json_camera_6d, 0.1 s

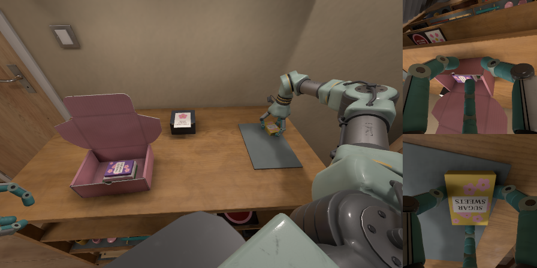R 355 -29 786, 0 74 67, 96 19 -21, 69, tips 0 -42 147, 37 22 147, -37 21 147. L -420 185 359, 34 50 80, -88 46 8, 38, tips 0 27 147, 23 -13 146, -23 -14 147. Base. Head -33 42. Camera 530, 0 -74 -67
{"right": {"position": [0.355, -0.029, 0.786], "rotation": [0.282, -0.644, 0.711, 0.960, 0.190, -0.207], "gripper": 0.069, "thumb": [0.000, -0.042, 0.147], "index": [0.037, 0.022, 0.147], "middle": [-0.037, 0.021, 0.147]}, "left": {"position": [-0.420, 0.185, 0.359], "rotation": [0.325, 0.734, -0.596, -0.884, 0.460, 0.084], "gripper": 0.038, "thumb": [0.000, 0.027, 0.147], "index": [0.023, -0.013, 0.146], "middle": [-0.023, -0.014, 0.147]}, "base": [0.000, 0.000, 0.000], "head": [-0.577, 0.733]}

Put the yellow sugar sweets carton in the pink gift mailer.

{"right": {"position": [0.355, -0.029, 0.786], "rotation": [0.281, -0.644, 0.711, 0.960, 0.191, -0.207], "gripper": 0.053, "thumb": [0.000, -0.040, 0.146], "index": [0.033, 0.019, 0.146], "middle": [-0.033, 0.019, 0.146]}, "left": {"position": [-0.420, 0.186, 0.359], "rotation": [0.325, 0.734, -0.596, -0.884, 0.460, 0.085], "gripper": 0.038, "thumb": [0.000, 0.027, 0.147], "index": [0.024, -0.014, 0.147], "middle": [-0.023, -0.014, 0.147]}, "base": [0.000, 0.000, 0.000], "head": [-0.575, 0.733]}
